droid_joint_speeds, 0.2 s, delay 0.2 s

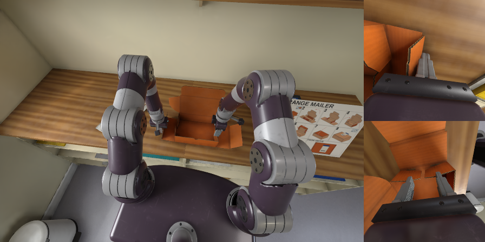R joints -14 32 26 98 0 23 -79, 433 -97 81, 2 0 -100, -100 -4 -2, 57. L joints 6 45 18 111 12 7 -15, 396 223 17, 1 -2 -100, -7 100 -3, 0. Torso joints 767. Base. Head 12 58. Camera 8 17 788, 52 11 -85, 21 -98 0

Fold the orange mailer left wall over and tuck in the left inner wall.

[0.00, 0.00, 0.00, 0.00, 0.00, 0.00, 0.00, 0.38, 0.17, -0.32, 0.43, -0.27, 0.77, 0.31, -0.91, 1.00, 0.000, 0.000, 0.000, 0.00, 0.00, 0.00]
